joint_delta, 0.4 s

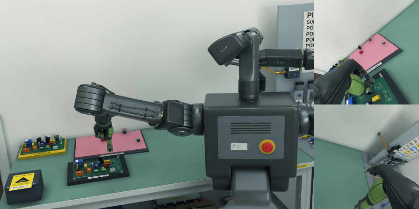R joints 113 22 -88 107 -103 99 -83, 458 -39 1054, 0 0 -100, 97 -26 0, 96, tips 15 -12 123, 21 106 124, 4 106 125, -13 107 122, -28 104 102. L joints 50 126 -73 118 86 -30 25, 278 563 906, 0 0 -100, -94 -35 0, 1, tips 15 -35 123, 16 -58 125, 7 -43 68, -10 -41 61, -22 -40 55. Torso joints 348. Base. Camera -1204 83 1559, 94 17 -30, 15 -99 -7

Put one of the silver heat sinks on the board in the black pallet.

L502508489506505506493499t500498499i500502499m500500500r500500500l501500499 B500500500
